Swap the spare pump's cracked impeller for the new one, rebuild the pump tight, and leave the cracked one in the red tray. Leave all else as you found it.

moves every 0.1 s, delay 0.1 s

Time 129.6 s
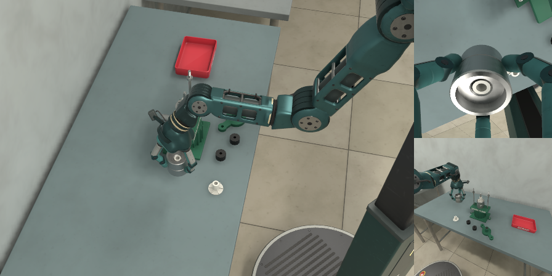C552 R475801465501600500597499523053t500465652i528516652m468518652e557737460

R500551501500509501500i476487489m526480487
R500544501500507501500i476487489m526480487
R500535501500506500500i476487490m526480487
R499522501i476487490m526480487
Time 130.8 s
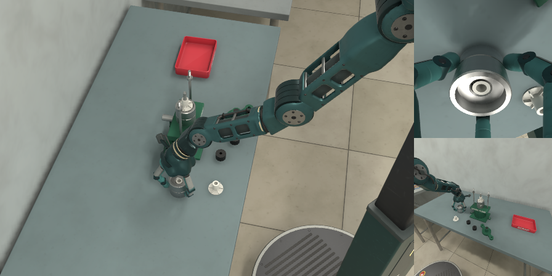C552 R475827465500600500600500509061t500460652i531518652m465520652e547732460

Rt500494500m495503500
Rt500497500m498501500
hold
R500500500
hold
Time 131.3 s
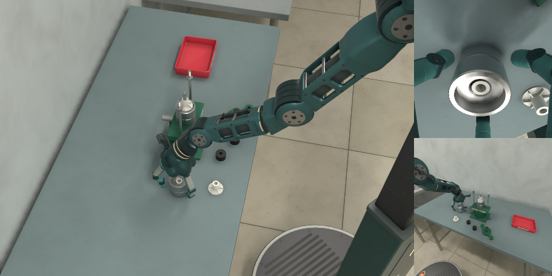C552 R475827466500600500600500509073t500455652i539522652m461523652e547732460

hold
R500492500500499501500
R500483500500497501500
R501470501500494500500
R501458503500491499500
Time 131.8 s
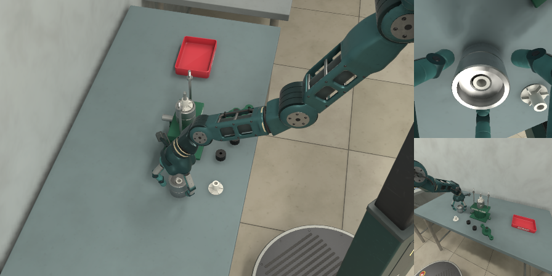C552 R475822466499600500599501512073t500455652i539522652m461522652e553735460

R501451508500489500500
R501450512500488500500
R501450514500488499500
R501450514500489499500
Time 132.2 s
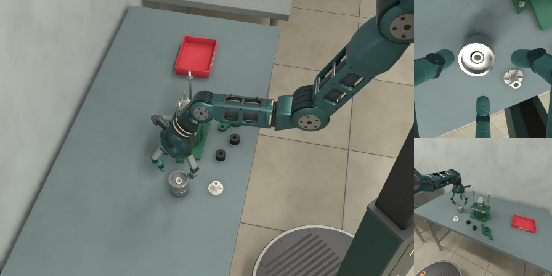C552 R476801469499600500596501529073t500455652i539522652m461522652e557737462

R500449514500489500500
R500449515500489500500
R501449515500489499500
R501452516500488499500
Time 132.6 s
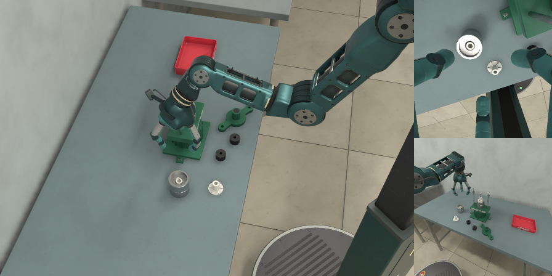C552 R476782475499600500591501542073t500455652i539522652m461522652e555736465

R502464525500488499500
R503478537500488499500
R504492546499488499500
R504501550499488499500
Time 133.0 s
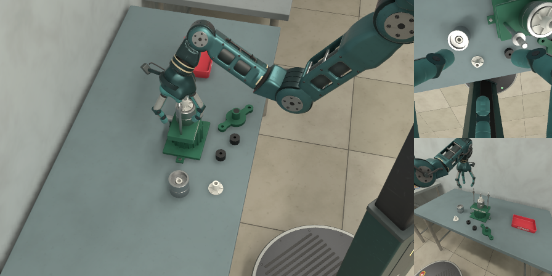C552 R477765488499600500580500560073t500455652i539522652m461522652e548730475

R504505550500489500500
R504505546500490500500
R503504535500493500500
R502502522501496500500
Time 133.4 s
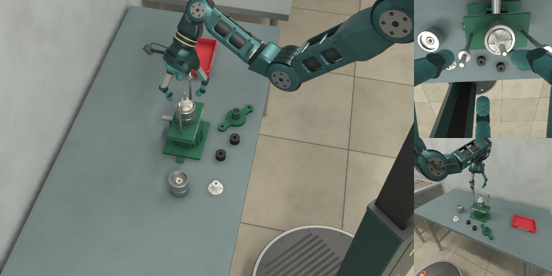C552 R479767509500600499570501572073t500455652i539522652m461522652e544724486

R501501510501498500500
hold
hold
hold
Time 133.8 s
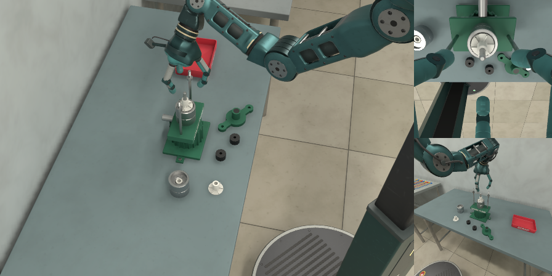C552 R479768513500600500568500574073t500455652i539522652m461522652e544723488

hold
hold
R500501500
hold
hold
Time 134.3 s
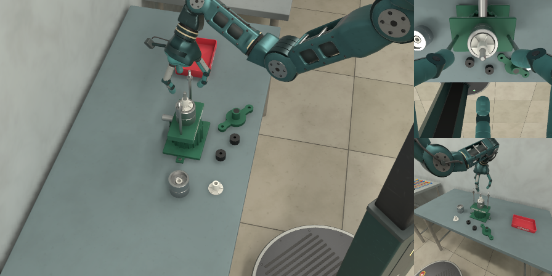C552 R479768513500600500568500574073t500455652i539522652m461522652e544723488

hold
R500508500
R500519500
R500534500
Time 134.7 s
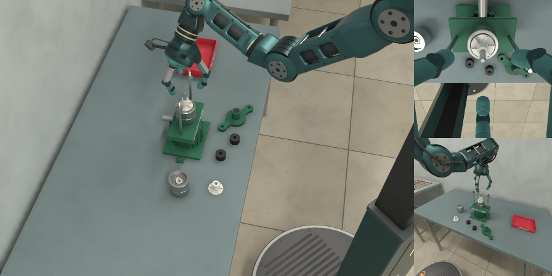C552 R479772513500600500568500574073t500455652i539522652m461522652e544723488

R500545500
R500547500
R500541500t500503500i498499500m502499500
R500529500t500505499i493496499m507496499
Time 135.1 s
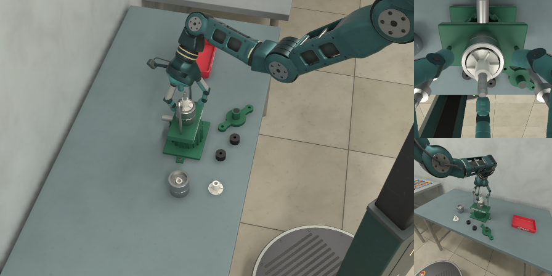C552 R479791513500600500568500574073t500455652i539522652m461522652e544723488

R500517500t500502500i498499500m502499500
R499508500t500506499i492496499m508495499
R500502500t500499501i502501501m498501501
hold
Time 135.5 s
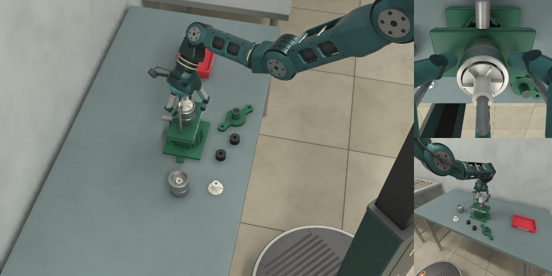C552 R479796513500600500568500574061t500460652i533519652m467519652e543722488

Rt500501501i499500501m501499501
Rt500505500i496498500m505497500
R500501500m505497500
Rt500506500i495497500m505497500
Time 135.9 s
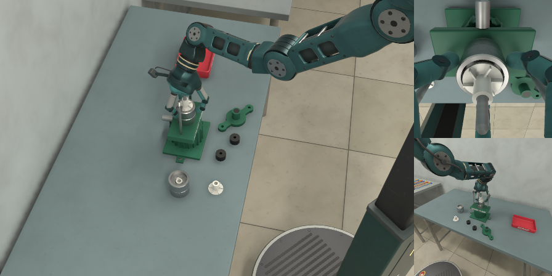C552 R479796513500600500568500574058t500462653i532519653m468518653e543722488

Rt500502499i498499499m502499499
R500500500t500509497i489493496m512493495
Rt500518494i478488491m522487490
Rt500523491i472484487m528484486
Rt500522492m527484487
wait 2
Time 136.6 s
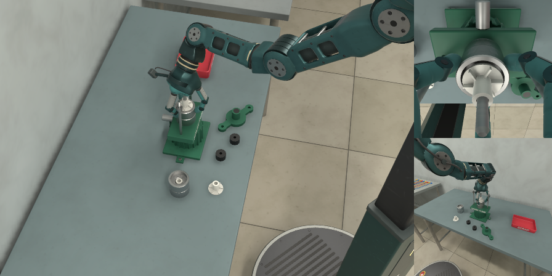C552 R479796513500600500568500574054t500464652i530518652m470517652e543722488

hold
R500494500
R500488500
R500481500
R500474500
